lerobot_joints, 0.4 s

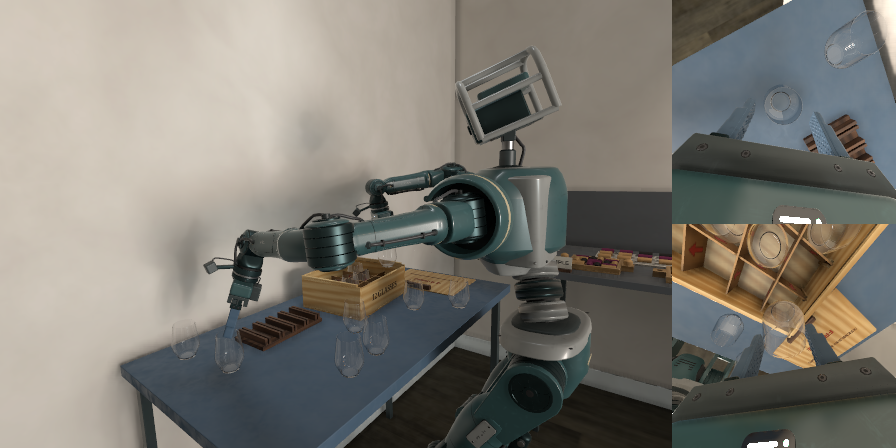R joints 104 28 -104 85 -76 93 5, 493 -153 997, -10 -12 -99, 76 -65 0, 58. L joints 83 71 -91 86 69 -74 -112, 506 512 913, 22 26 -94, 76 -65 0, 76. Torso joints 390. Base. Camera -258 988 1281, 65 -75 -15, -76 -65 -4
{"right_j1.pos": 103.9, "right_j2.pos": 28.4, "right_j3.pos": -103.7, "right_j4.pos": 84.9, "right_j5.pos": -76.3, "right_j6.pos": 93.5, "right_j7.pos": 4.9, "right_grip.pos": 53, "left_j1.pos": 83.0, "left_j2.pos": 71.3, "left_j3.pos": -91.1, "left_j4.pos": 86.2, "left_j5.pos": 69.5, "left_j6.pos": -74.0, "left_j7.pos": -111.5, "left_grip.pos": 69, "t1.pos": 389.7, "forward.pos": 0.0, "left.pos": 0.0, "turn_left.pos": 0.0}

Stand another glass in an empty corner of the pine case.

{"right_j1.pos": 99.2, "right_j2.pos": 29.1, "right_j3.pos": -105.7, "right_j4.pos": 86.4, "right_j5.pos": -80.2, "right_j6.pos": 88.6, "right_j7.pos": 5.8, "right_grip.pos": 47, "left_j1.pos": 80.4, "left_j2.pos": 70.6, "left_j3.pos": -91.7, "left_j4.pos": 85.1, "left_j5.pos": 68.6, "left_j6.pos": -70.9, "left_j7.pos": -110.7, "left_grip.pos": 69, "t1.pos": 389.8, "forward.pos": 0.0, "left.pos": 0.0, "turn_left.pos": 0.0}
